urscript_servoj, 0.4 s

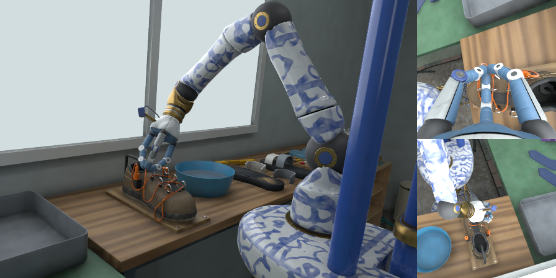R joints -13 27 -8 106 47 63 21, 470 198 153, -14 59 -80, 68 -53 -51, 1, tips 0 -6 146, 9 4 146, -9 4 146. Torso joints 500. Base. Camera -271 763 431, 67 -72 -20, -71 -69 9
servoj([-0.2216, 0.4692, -0.1362, 1.8465, 0.8160, 1.0981, 0.3736])
rq_move(254)
set_thumb([0.000, -0.006, 0.146])
set_index([0.009, 0.004, 0.146])
set_middle([-0.009, 0.004, 0.146])
set_torso([0.500])
set_base([0.000, 0.000, 0.0000])

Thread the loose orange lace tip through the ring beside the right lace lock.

servoj([-0.1116, 0.5574, -0.1822, 1.7970, 0.9122, 1.2534, 0.5873])
set_thumb([0.000, -0.002, 0.144])
set_index([0.002, 0.001, 0.142])
set_middle([-0.002, 0.001, 0.142])
set_base([0.000, 0.000, 0.0001])
